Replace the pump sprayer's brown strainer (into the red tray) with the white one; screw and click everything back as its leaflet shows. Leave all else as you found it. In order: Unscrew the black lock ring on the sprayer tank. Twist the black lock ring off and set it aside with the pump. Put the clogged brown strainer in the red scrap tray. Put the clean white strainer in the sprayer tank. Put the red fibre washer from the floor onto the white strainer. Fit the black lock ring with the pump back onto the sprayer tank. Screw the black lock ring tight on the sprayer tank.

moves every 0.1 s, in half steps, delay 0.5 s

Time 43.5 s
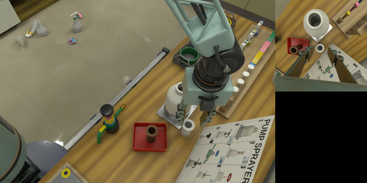C557 R545678337500600500600500496064e473500332

R491526499
R496528500
R500526500
R500516500
R500506500
R500502500
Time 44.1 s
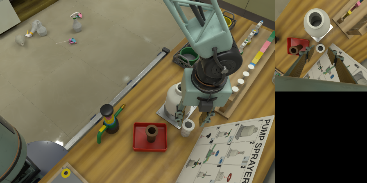C557 R544680337500600500600500496064e473501332

R500500500500500500477
R500500500
hold
hold
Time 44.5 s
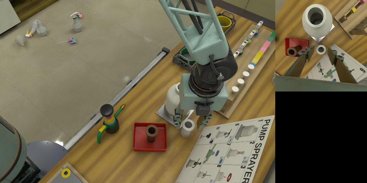C557 R543685337500600500600500496064e476504332

hold
hold
hold
hold
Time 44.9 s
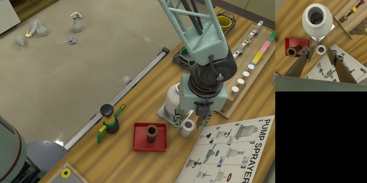C557 R543685337500600500600500496056e476504332

R500488500
R500470500
R499440502
R500416504
R499400506
R499392509
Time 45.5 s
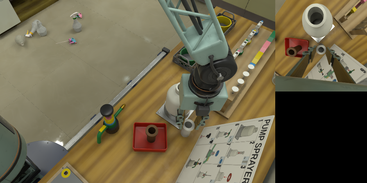C557 R543685337500600500600500496045e476504332

R498390515
R496390521
R493394531
R491400541
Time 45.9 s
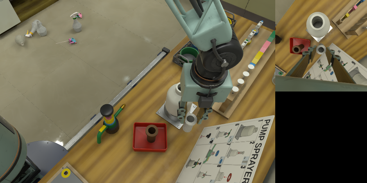C557 R543671337501600500600499496045e470496332

R486416560
R485438578
R483480584
R484518579
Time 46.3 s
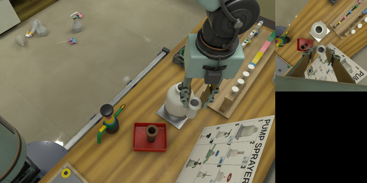C557 R543648341501600500600499496045e458484333

R490538555
R495532527
R499518506
hold
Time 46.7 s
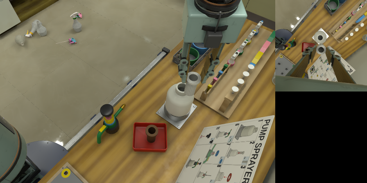C557 R540632354501600499600499496045e447475339

hold
hold
hold
R500510500
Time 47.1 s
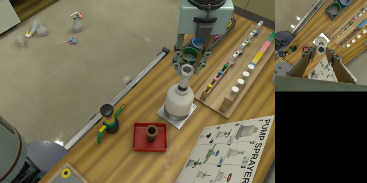C557 R538638364500600499600500496045e449477346

R500520500
R500526500
R500526500
R500534500
R500544500
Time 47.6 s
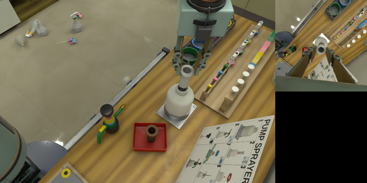C557 R538638363500600500600500496045e449478345

R502554501
R502558501
R500556500
R498544499
